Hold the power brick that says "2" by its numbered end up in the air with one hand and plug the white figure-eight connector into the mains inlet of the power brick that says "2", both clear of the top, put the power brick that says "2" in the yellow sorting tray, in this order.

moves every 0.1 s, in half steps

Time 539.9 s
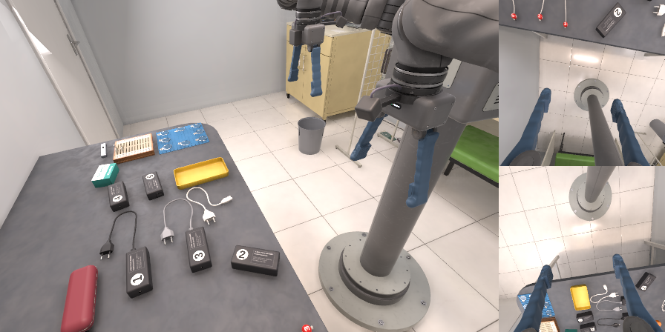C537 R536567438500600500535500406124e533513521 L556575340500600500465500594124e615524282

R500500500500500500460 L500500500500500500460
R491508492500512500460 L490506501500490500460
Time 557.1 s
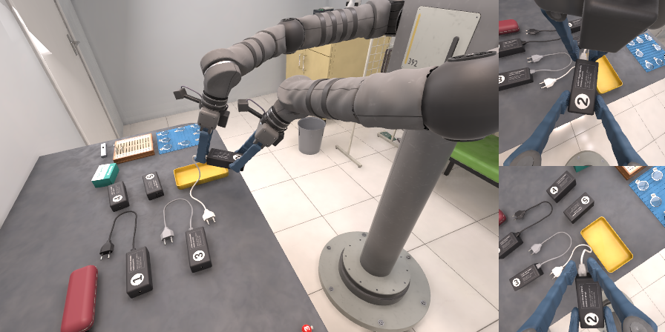C537 R457600402465594501510502600022e527537470 L482605400437577511517500599049e562529323

hold
R497500500
R489500502
R479500503
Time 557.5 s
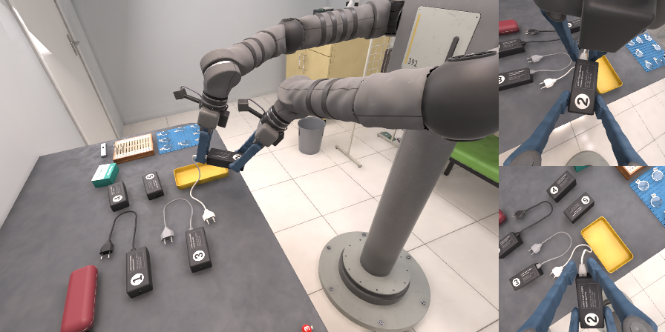C537 R457600402465594501509502600022e527537470 L482605400436576511517500598049e562529324

R479498503
hold
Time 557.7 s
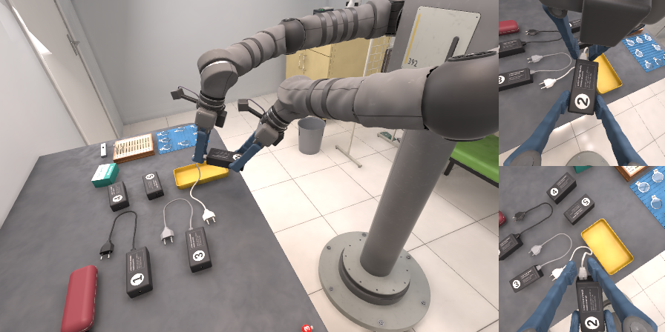C537 R455600402465594501509502600022e527537468 L482605400436576511517500598049e562529324

hold
hold
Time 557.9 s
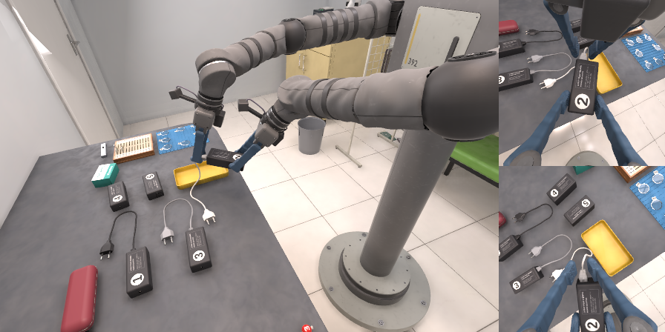C537 R454600402465594501509502600022e528537468 L482605400436576511517500598049e562529323

R499500501
R499500501501500501478
hold
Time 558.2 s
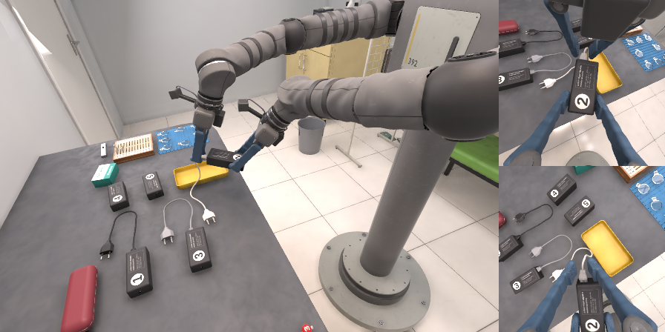C537 R454600402465594501509502600022e528537468 L482605400436576511517500598049e562529323

hold
hold
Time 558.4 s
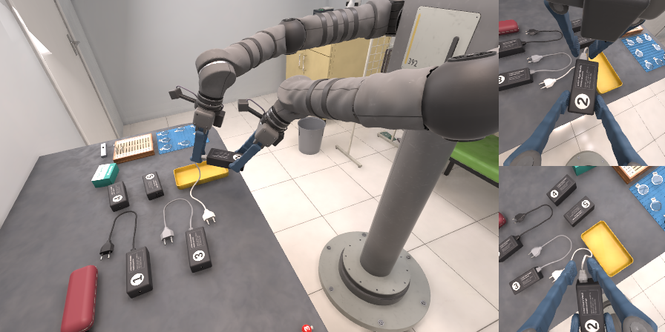C537 R454600402465593502509502600015e528537468 L482605400437576511517500598049e562529323

hold
hold
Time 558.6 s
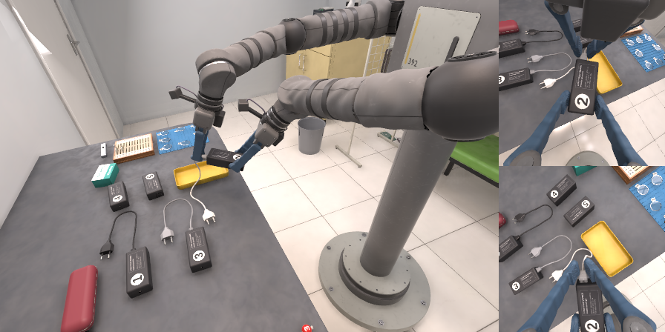C537 R454600402464593502509502600011e528537468 L482605400436576511517500598049e562529323

R503500500
R507502499
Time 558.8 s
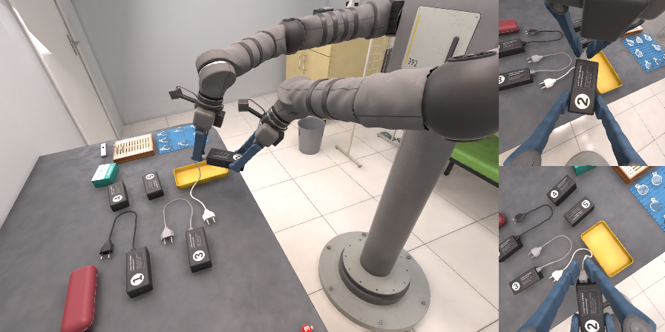C537 R454600402464593502509502600010e528537468 L482605400436576511517500598049e562529323

R511502498
R519504497
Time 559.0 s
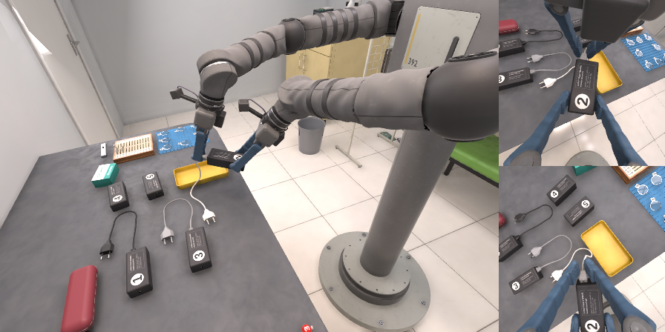C537 R455600402464593502509502600010e527537468 L483605400437576511517500599049e562529323

R523504496
R527504495
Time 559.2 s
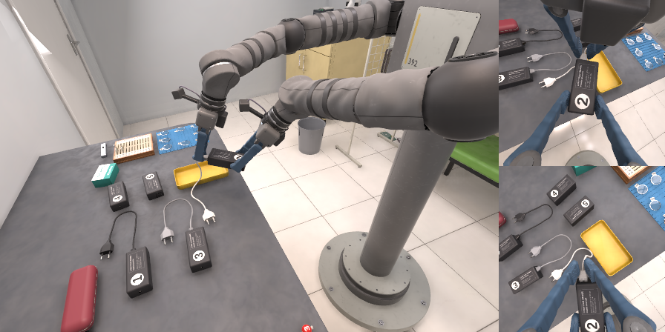C537 R455601402463593502510502600010e527537469 L483605400437577511517500598049e563529323

R532506493
R530506492499500496500
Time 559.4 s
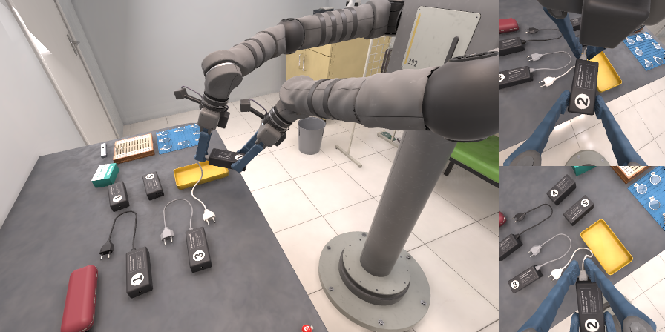C537 R457601402462593502509502600010e527537470 L484605400437577511518500598049e563529323

R527506492
hold
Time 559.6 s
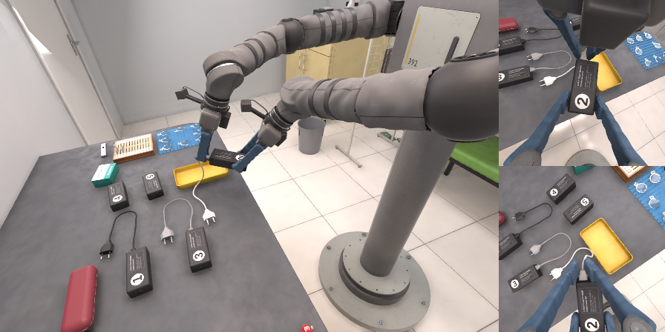C537 R457601402463593502510502600010e527538471 L484605400437577511518500598049e563529323

R516502494
R506500495
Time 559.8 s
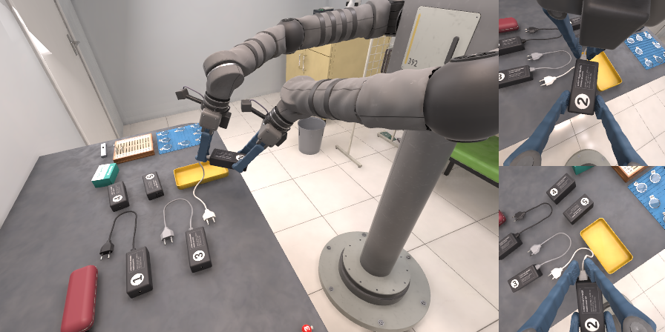C537 R457601402463593502510502600010e527538471 L484605400437577511518500598049e563529323

R500500497500500494521
hold
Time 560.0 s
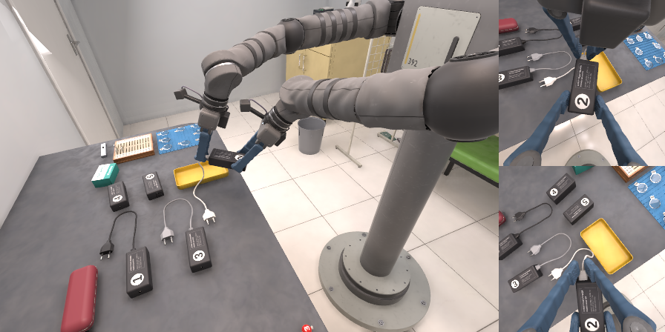C537 R456601402463593502510502600010e527537470 L484605400437577511518500598049e563529323

hold
hold
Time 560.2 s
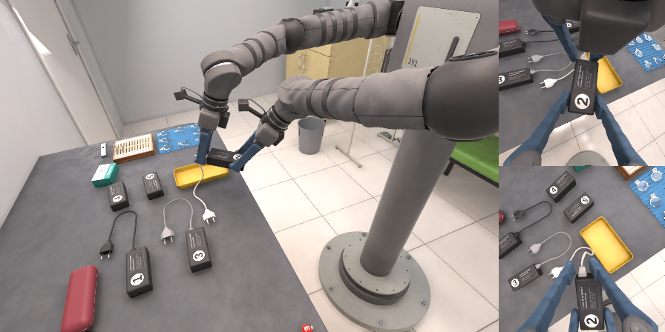C537 R457601402465593502510502600029e527537470 L482605400437576511517500598049e563529323

hold
hold
hold
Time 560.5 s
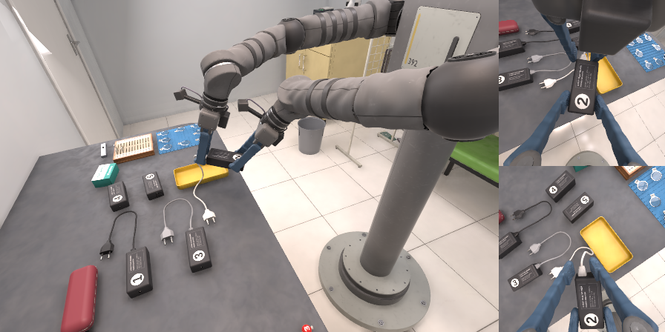C537 R457601402465594502510502600031e527537470 L482605400436576511517500598049e562529323

hold
R493498501
R487498501
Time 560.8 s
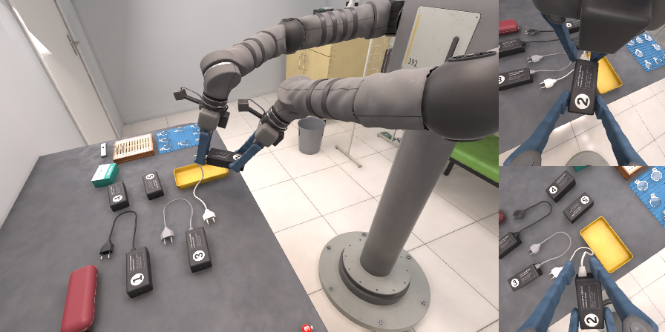C537 R457601402465594502510502600031e527537469 L482605400437576511517500598049e562529323

R486498502
R490498501
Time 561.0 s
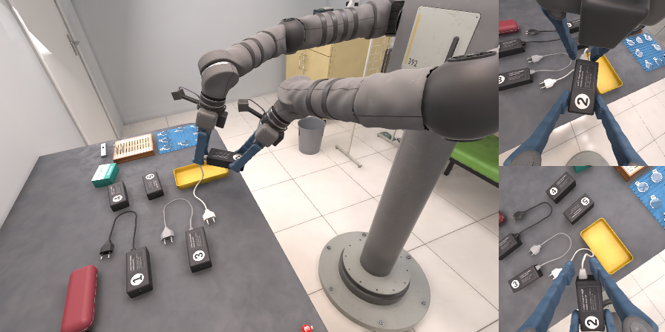C537 R456601402465594502510501600031e527537468 L482605400437576511517500598049e562529323

hold
hold
hold
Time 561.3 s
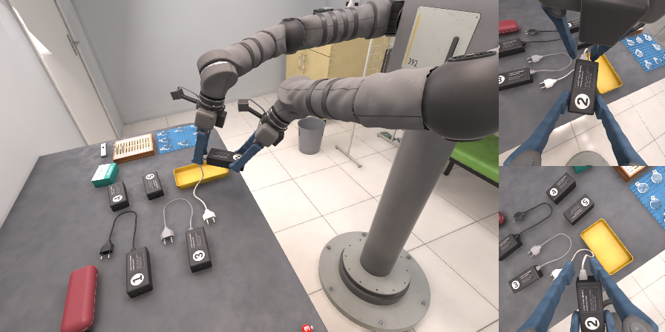C537 R455600402465594502510502600031e527537468 L482605400437576511517500598049e562529323

R500500500500500500468
hold
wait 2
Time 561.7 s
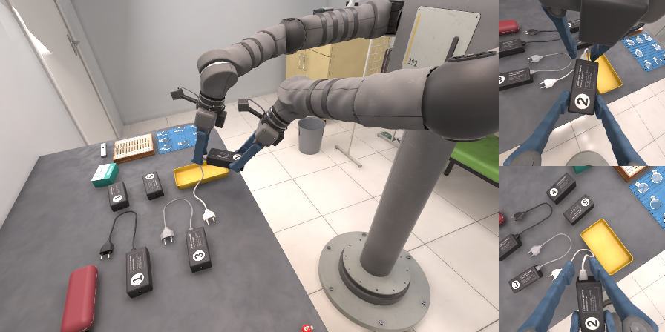C537 R455600402465594502510502600031e527537468 L482605400437576511517500598049e562529323

hold
hold
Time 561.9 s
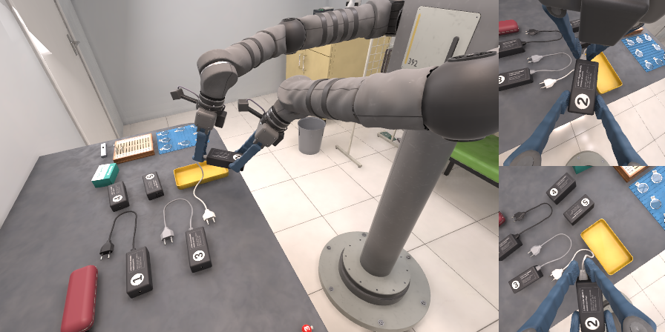C537 R455600402465594502510502600011e527537468 L482605400436576511517500598049e562529323

R501500501
R506500500
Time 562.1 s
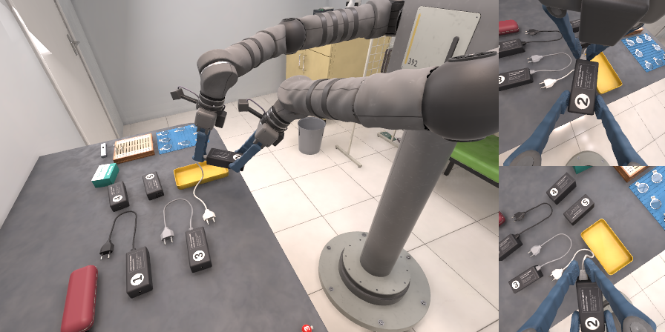C537 R455601402465594502510502600011e527537468 L482605400436576511517500598049e562529323

R510502499
R517502498
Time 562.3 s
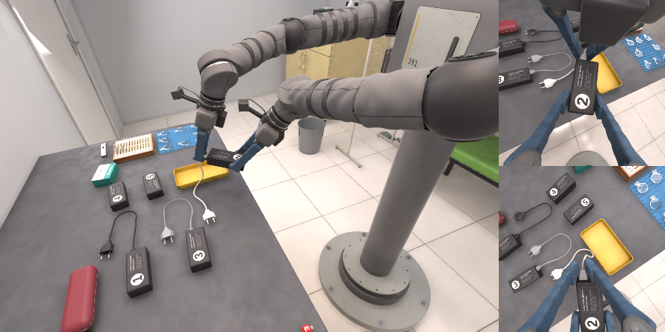C537 R456601402465594502510502600011e527537469 L483605400436576511517500598049e562529323

R523504496
R527504495
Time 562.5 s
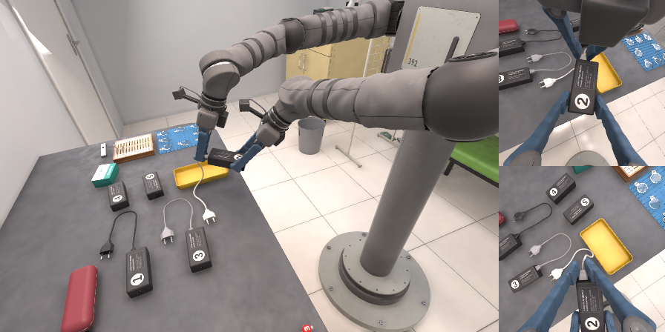C537 R456601402464593502510502600011e527537470 L483605400437576511518500598049e563529323

R527506492
R525506492499500490500
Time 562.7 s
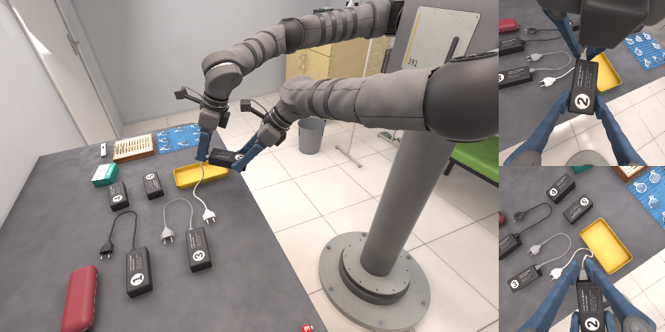C537 R457601402463593502510502599011e527537470 L484605400437577511518500598049e563529323

R522506491497498484500
R520504493498494486500
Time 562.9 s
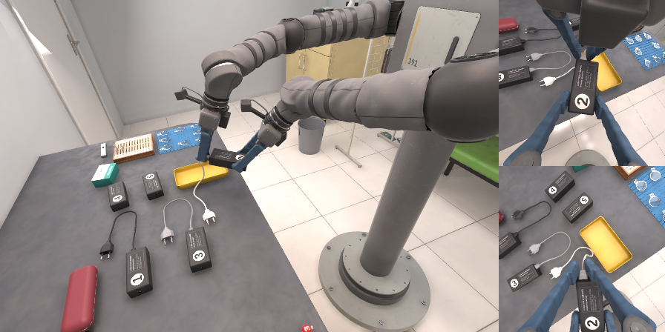C537 R458601402466594502510502599011e527537470 L484605400437577511518500598049e563529323

R517502493500488494500
R515500492502488506500
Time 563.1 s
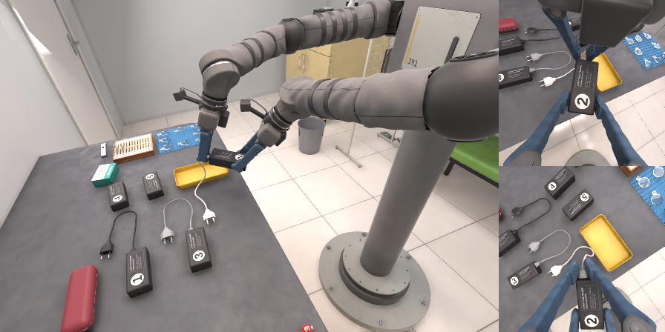C537 R458601402467595501509502600011e527537470 L484605400437577511518500598049e563529323

R515500492502492511500
R513500494501500513500
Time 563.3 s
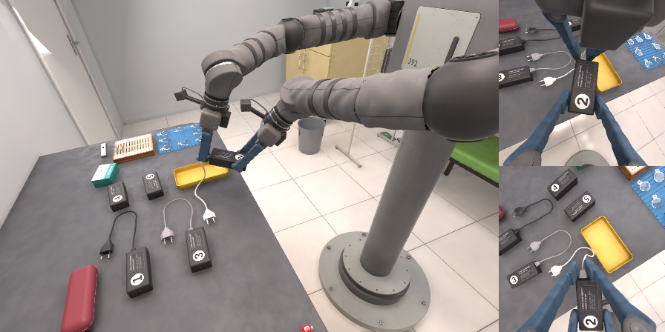C537 R458601402465594501507501600011e527537471 L484605400437577511517500599049e563529323

R514500495499508511500
R514502495497514503500e500492500
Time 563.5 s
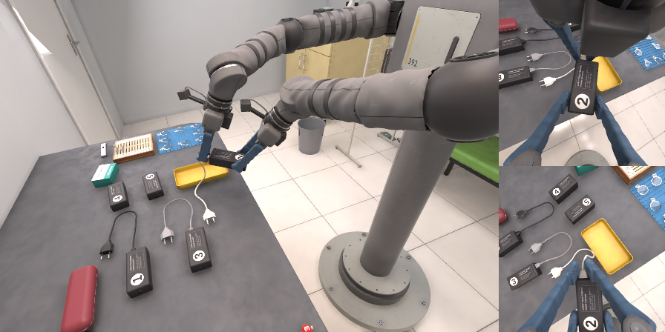C537 R458601402461592501507501600011e527538472 L484605400437577511517500598049e563529323

R516502497496516496500e502486490
R514502495495512486500
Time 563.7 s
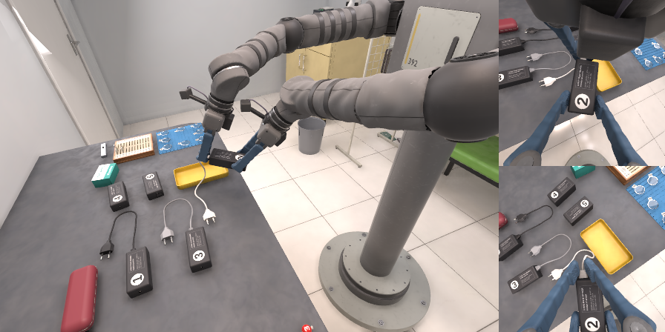C537 R458601402459591503511502599011e527537472 L484605400437577512518500598049e563529323

R514504495496506480500
R515504492497498479500
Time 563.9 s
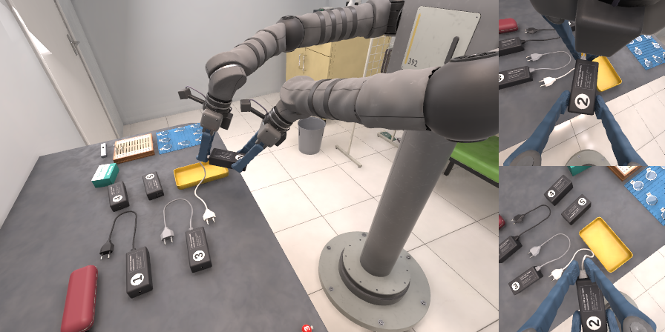C537 R458601402463593503514503599011e527536471 L484605400437577512518500598049e563529323

R515502492498490483500
R516502491501484489500
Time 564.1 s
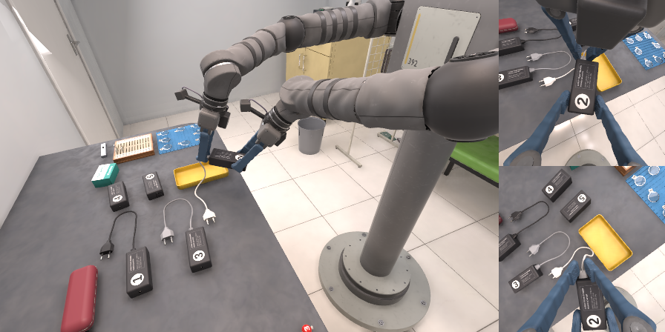C537 R458601402467594502513503599010e527536469 L484605400437577511518500598049e563529323

R516500491503482497500
R515500492503490503500
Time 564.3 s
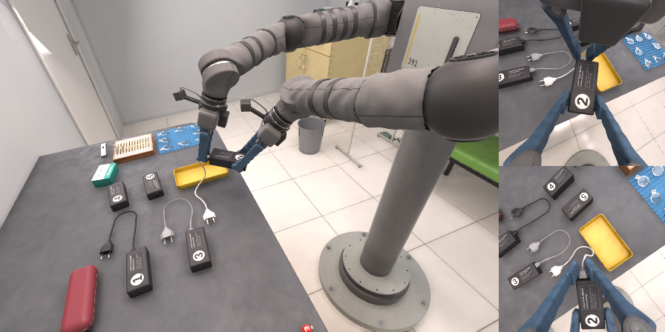C537 R458601402468595501509502600010e527536469 L484605400437577511517500598049e563529323

R513500494500500506500
R504500496498504504500
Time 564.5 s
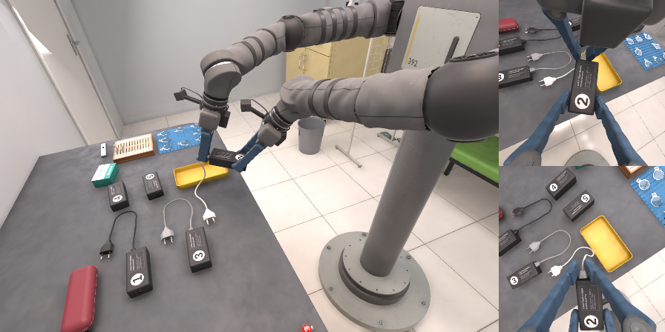C537 R458601402465594501508501600010e527536470 L484605400437577511517500598049e563529323

R496498498499504501521
R496498498
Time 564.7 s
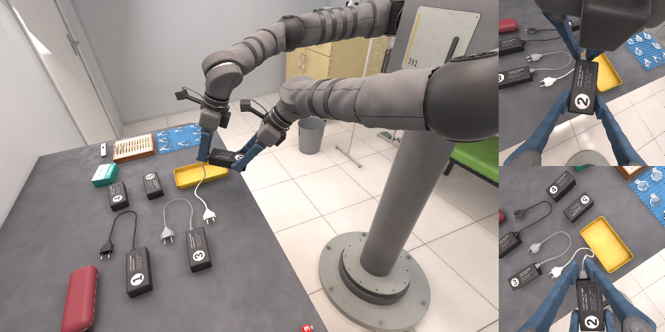C537 R457601402464593502510502600010e527536470 L484605400437577511518500598049e563529323

hold
hold
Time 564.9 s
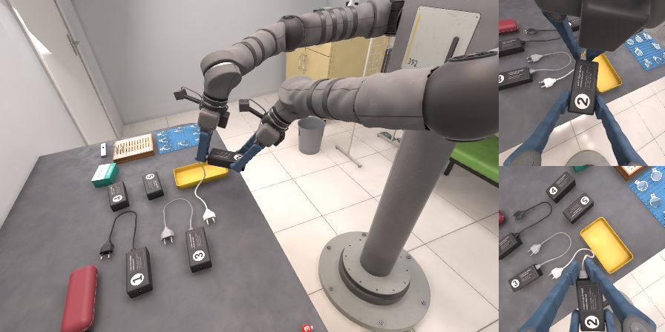C537 R457601402465594502510502599016e527536470 L483605400437577511518500598049e563529323

hold
hold
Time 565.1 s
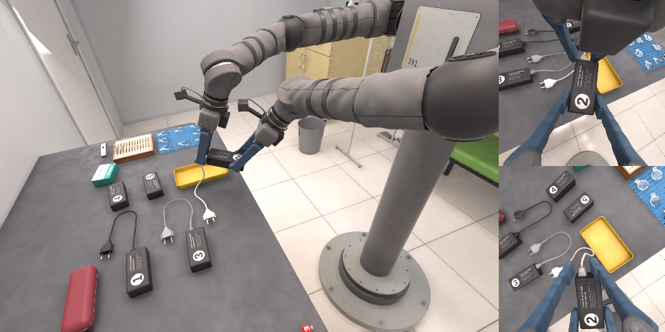C537 R457601402465594501510502599032e527536470 L482605400436576511517500598049e562529323

hold
hold
R497480500
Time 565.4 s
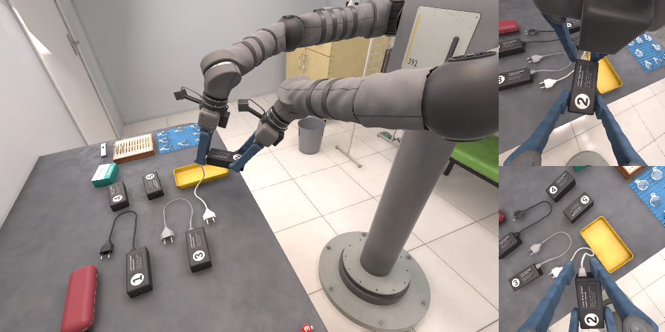C537 R457601402465594501510502599032e527536470 L482605400436576511517500598049e562529323

R496460501
R494438502
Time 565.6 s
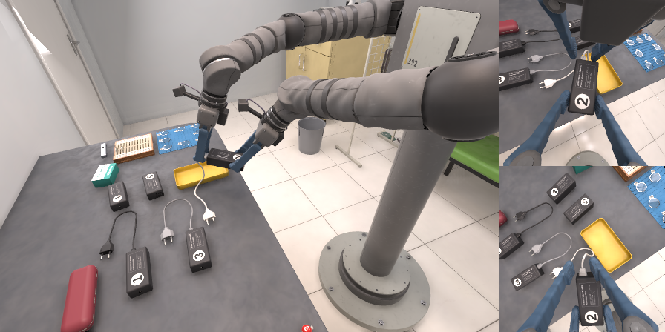C537 R457598402465594501510502599032e527534470 L482605400437576511517500598049e562529323

R494428505501500499500 L497500503
R493428522500500492500 L482508522502492496500
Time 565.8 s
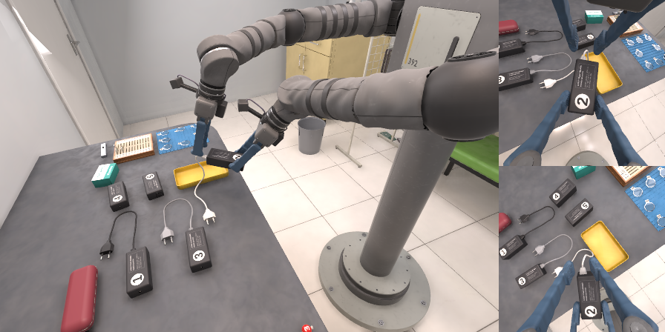C537 R456592402465594502510502599032e527531470 L482605400437576511517500599049e562529324

R491434538500500482500 L460520546502482490500
R490444555499500472500 L429534579501466483500
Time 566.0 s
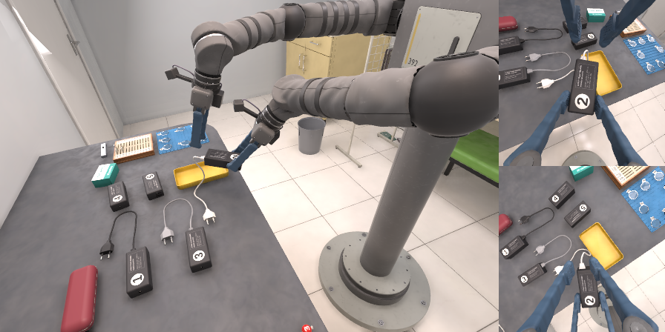C537 R456587405469595502510501599032e527528470 L479607403438578509512499599049e560530327

R491456559499500469500 L407548607500454479500
R495470542499500474500 L404552612501450480500
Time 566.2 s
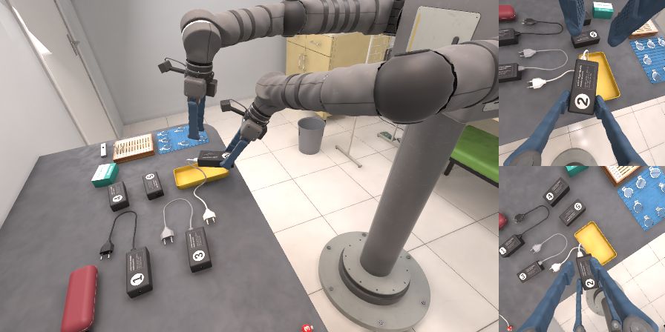C537 R455584410478598501510501599032e527525469 L471611411443582501500499600049e555531340

R499484525 L415552606499454484500
L434546583499464490500
